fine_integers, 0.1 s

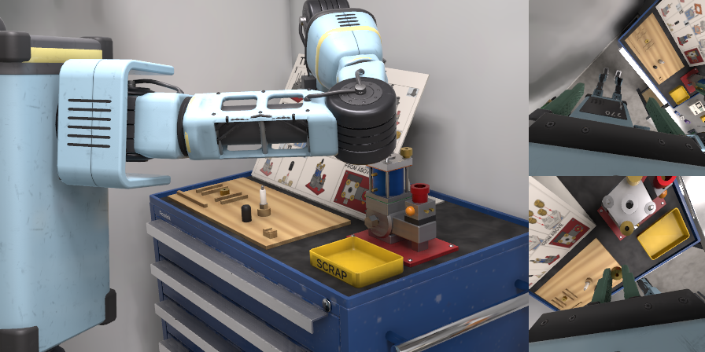R 352 -445 188, 1 1 -100, -87 -50 -1, 18. L 361 -10 478, 0 0 -100, 0 -100 0, 110. Base. Camera -997 -889 558, 88 37 -29, 37 -93 -6
35219,-44461,18842,-27115,15624,-80,1830,36091,-1038,47781,-31406,1,-59,11000,0,0,0

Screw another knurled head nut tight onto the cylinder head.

34365,-49115,20161,-29340,11099,-93,888,36079,-1045,47787,-31400,2,-65,11000,4,4,0
